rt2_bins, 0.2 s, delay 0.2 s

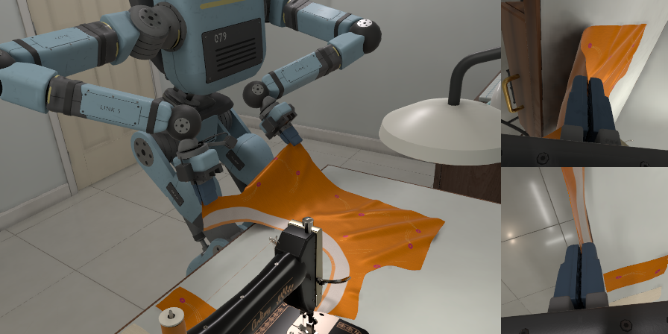R 420 -488 882, 26 -1 -97, 97 -2 26, 2. L 418 -123 879, 73 -2 -68, 68 -2 73, 2. Camera 1057 -1113 1370, -57 70 -43, 80 60 -8

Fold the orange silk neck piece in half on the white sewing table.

0 124 133 152 128 144 125 255 123 133 153 129 130 127 255
